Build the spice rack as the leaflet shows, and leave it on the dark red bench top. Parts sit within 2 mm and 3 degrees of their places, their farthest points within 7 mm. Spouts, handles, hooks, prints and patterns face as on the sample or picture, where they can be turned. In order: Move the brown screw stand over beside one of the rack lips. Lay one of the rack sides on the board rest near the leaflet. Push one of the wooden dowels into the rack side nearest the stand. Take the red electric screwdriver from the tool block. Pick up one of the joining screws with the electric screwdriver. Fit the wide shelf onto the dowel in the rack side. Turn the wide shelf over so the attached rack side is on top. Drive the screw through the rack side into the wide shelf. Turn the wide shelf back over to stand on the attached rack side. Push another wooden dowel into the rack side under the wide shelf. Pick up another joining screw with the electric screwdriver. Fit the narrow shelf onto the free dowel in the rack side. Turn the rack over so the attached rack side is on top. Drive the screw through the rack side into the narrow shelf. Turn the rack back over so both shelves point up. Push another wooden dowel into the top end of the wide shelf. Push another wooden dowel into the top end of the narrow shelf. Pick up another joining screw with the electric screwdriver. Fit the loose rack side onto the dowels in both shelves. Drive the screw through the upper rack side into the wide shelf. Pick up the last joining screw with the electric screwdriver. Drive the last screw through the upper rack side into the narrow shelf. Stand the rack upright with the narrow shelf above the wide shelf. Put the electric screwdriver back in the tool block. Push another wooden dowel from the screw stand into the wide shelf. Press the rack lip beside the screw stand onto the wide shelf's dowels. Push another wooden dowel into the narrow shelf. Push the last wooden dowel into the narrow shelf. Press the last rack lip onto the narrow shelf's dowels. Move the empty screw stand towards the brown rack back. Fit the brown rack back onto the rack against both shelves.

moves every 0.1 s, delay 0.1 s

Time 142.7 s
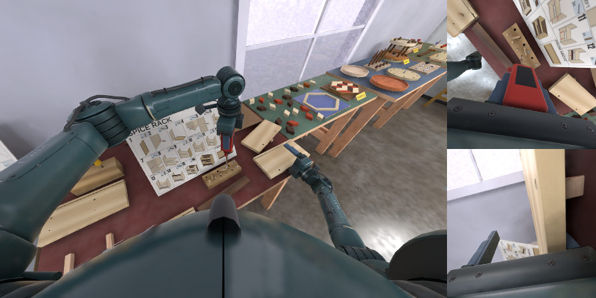C549 R571638367450499586500600501077e579610252 L503599341499600500525501597042e435552310 E500549

R501499500500500500460
R500499500500500500460
R500499500500500500460
R500499500500500500460
R500499500500500500464
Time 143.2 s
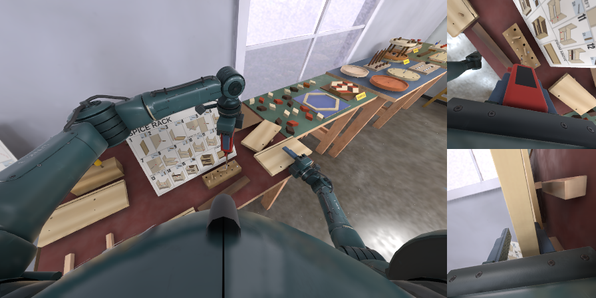C549 R571638367450499587499600501037e579610252 L503599341499600500525501597042e435552310 E500549

R500499500
hold
hold
hold
hold
R503493495 L499495498500496500500
